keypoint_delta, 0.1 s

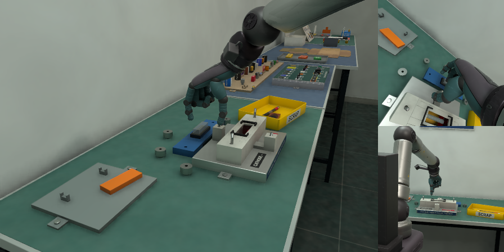R 39 249 694, 1 100 1, -90 0 44, 40, tips 15 9 124, 15 85 126, 7 43 74, -10 40 66, -22 40 59. Camera 346, 0 36 93, 100 0 0

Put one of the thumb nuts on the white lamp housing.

R438523493503500498494500501t500500500i500500500m500500500r500500499l501499501
